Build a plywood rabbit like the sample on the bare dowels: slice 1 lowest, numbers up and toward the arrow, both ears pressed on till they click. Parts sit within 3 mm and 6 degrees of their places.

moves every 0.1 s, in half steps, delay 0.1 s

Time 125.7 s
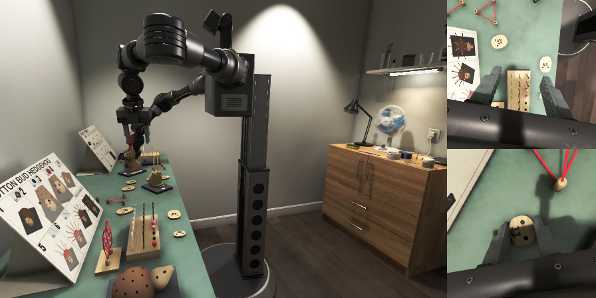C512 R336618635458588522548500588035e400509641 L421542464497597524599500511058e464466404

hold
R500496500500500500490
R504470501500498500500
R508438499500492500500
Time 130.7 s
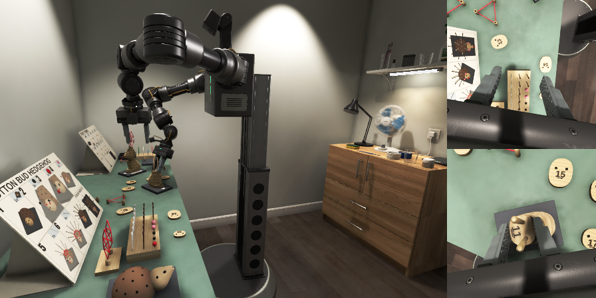C512 R413594538469587462422500563035e394501605 L421542464497597524599500511058e464466404

hold
hold
hold
R506490508500498500500
R519472521501494498500
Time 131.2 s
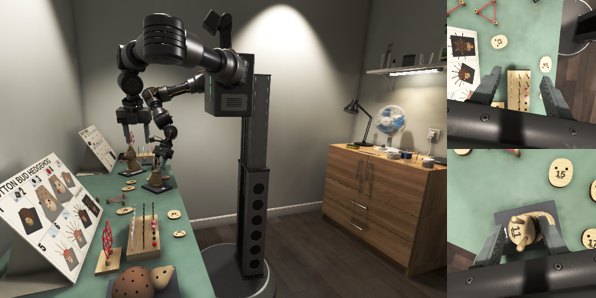C512 R413594538469587462422500562050e394501605 L421542464497597524599500511058e464466404

R528454542507480495500
R529438561515460492500
R500456565521444491500
R451500553523436491500
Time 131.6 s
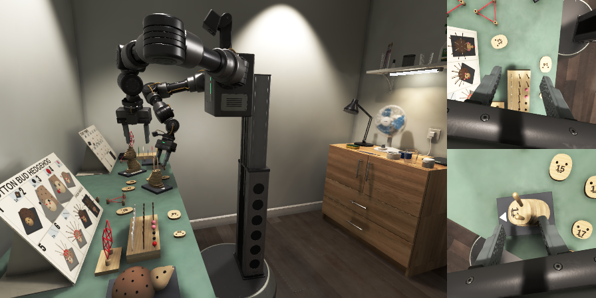C512 R418586546478590462413499550050e391492611 L421542464497597524599500511058e464466404

R414536534525432492500e500484552
R400550523526430493500e499494507
R403554515527432499500e500512466
R403558513527432502500e501522443
